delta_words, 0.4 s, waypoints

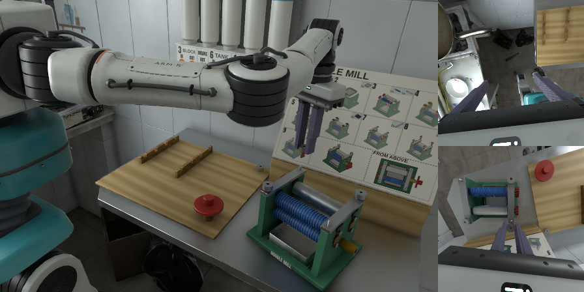R 218 357 672, 0 100 0, -57 0 83, 22. L -524 172 959, 0 100 0, 87 0 -49, 128. Base. Camera 578, 1 47 88, 100 -2 0

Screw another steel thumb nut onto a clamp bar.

R down 20 close 22 L left 1 B500500500
